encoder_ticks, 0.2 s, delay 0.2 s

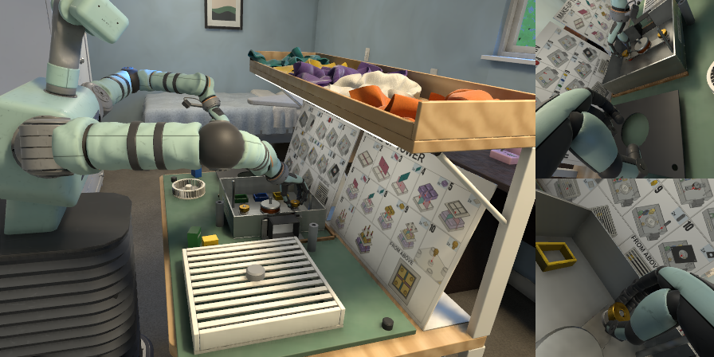R joints 102 42 -97 87 59 -52 93, 659 -41 51, 17 5 -98, 95 27 18, 20, tips 13 24 104, 18 57 105, 3 58 105. L joints 57 93 -38 114 122 -63 2, 499 284 145, 1 0 -100, -64 77 0, 19, tips 14 -17 90, 14 -61 92, 5 -36 62. Torso joints 159. Base. Camera 296 -978 521, 27 89 -37, 96 -27 4
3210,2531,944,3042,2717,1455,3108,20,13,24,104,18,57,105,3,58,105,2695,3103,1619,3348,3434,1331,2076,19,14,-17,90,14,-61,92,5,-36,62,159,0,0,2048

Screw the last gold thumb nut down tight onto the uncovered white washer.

3243,2315,957,2842,3005,902,3675,5,13,36,101,18,49,103,3,52,104,2698,3104,1620,3350,3435,1329,2078,19,14,-17,90,13,-61,92,5,-37,62,157,0,0,2048
